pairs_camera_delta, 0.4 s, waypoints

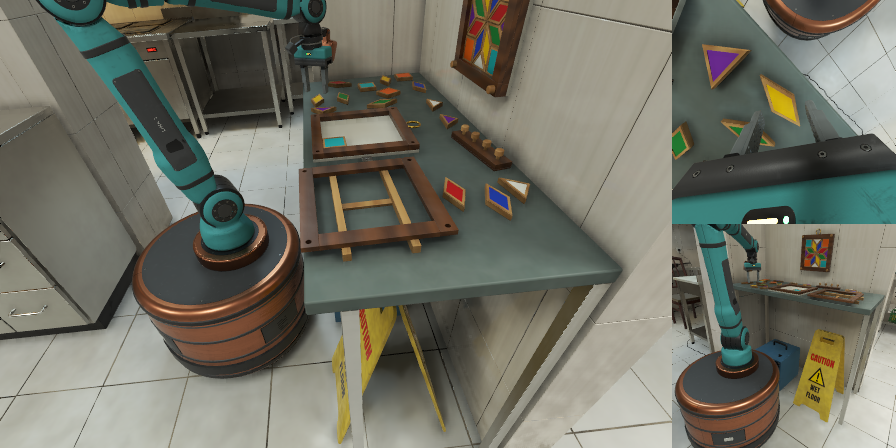R -64 -440 1067, 7 78 62, -88 -24 40, 57. Camera 1232, -6 -77 -63

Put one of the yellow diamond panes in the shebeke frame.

position x=+3 y=+20 z=+13 rotation rx=+0.2 ry=+0.0 rz=+0.1
